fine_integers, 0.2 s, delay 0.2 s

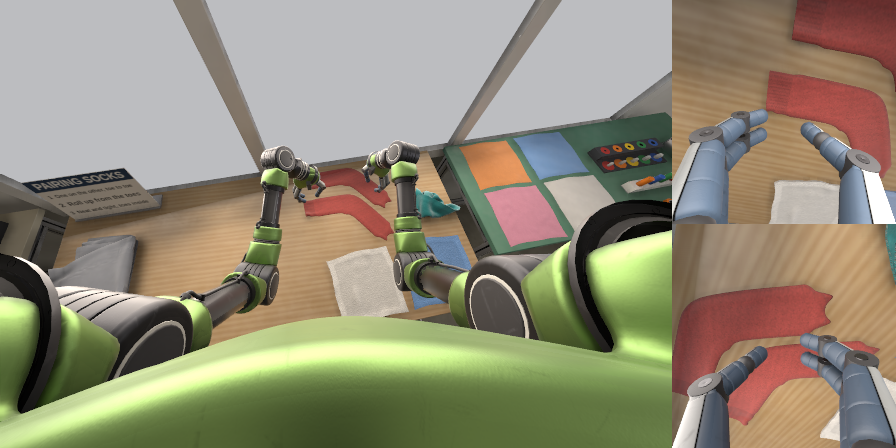R 592 -200 899, 0 0 -100, -76 -65 0, 36, tips 0 -27 146, 12 26 147, -12 26 147. L 545 54 919, -1 0 -100, 20 -98 -1, 36, tips 0 27 146, 12 -26 147, -12 -26 147. Base. Head -5 66. Camera 94 -6 1656, 40 -4 -91, -9 -100 0
59222,-19972,89895,-28528,13084,73,3580,0,-2710,14554,1151,2584,14683,-1152,2577,14675,54512,5394,91874,-31209,-3138,161,3609,0,2730,14558,1152,-2576,14681,-1152,-2602,14693,0,0,0,-874,11504

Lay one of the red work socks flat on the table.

59974,-22345,86695,-28429,13493,45,3604,0,-2738,14560,1152,2626,14715,-1151,2569,14707,63400,2641,89391,-31016,-4786,48,3624,0,2758,14563,1151,-2577,14708,-1152,-2647,14720,-1,-13,-2,-863,11502
